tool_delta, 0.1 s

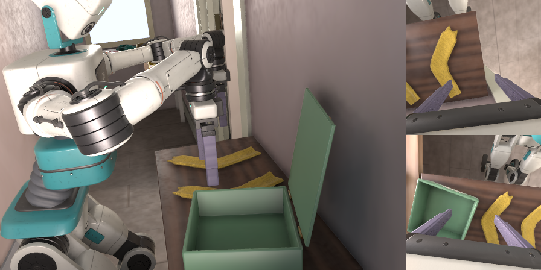R -26 387 794, 0 100 0, -14 0 99, 128. L 16 420 1243, 0 100 0, -14 0 99, 128. Base. Camera 532, -4 36 93, 100 10 0

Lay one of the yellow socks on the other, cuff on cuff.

R501500500 L501500499500500500500 B534500491
